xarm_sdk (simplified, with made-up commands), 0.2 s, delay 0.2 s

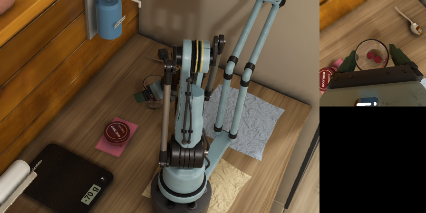R 238 -260 46, 59 -25 -77, -39 -92 0, 94. Camera -280 694 1206, 30 -59 -75, -87 -50 4
arm.set_servo_cartesian([238.3, -259.6, 46.2, -179.8, -39.9, -23.1])
arm.set_gripper_position(846)

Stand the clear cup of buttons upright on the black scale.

arm.set_servo_cartesian([238.1, -259.8, 46.8, -179.8, -39.8, -23.1])
arm.set_gripper_position(592)
